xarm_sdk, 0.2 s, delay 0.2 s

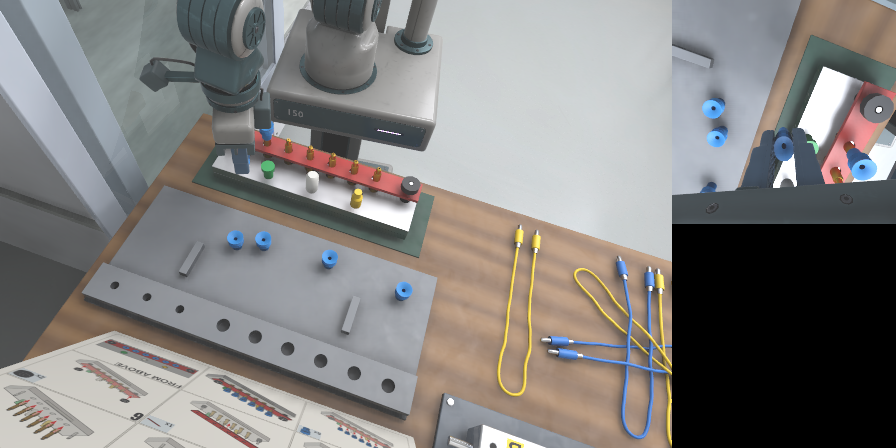R 433 -86 100, 0 -1 -100, -96 -29 0, 15. Camera 812 80 588, -53 -2 -85, -18 98 9
arm.set_servo_cartesian([433.0, -86.2, 99.7, -180.0, -0.5, -73.0])
arm.set_gripper_position(119)

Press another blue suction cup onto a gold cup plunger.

arm.set_servo_cartesian([363.7, -39.2, 114.4, -180.3, -0.2, -73.0])
arm.set_gripper_position(71)
